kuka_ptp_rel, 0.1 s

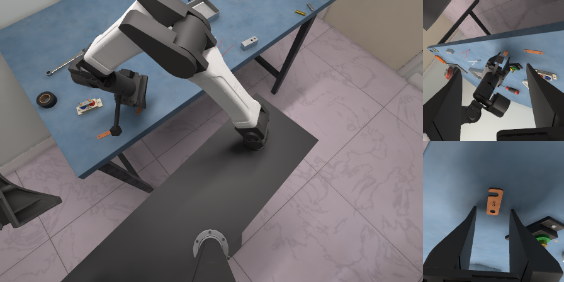R joints 27 37 92 51 115 86, 433 -142 14, 19 -37 -91, 86 51 -3, 39. L joints 10 -17 119 61 47 -16, 255 157 211, 9 -71 -69, 57 61 -55, 75. Camera -4 -45 644, 25 -26 -93, -72 -69 0

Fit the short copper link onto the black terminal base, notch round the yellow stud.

R: PTP_REL {A1 0.00, A2 0.00, A3 0.00, A4 -0.13, A5 -0.01, A6 0.03}
R: GRIP(34.5)
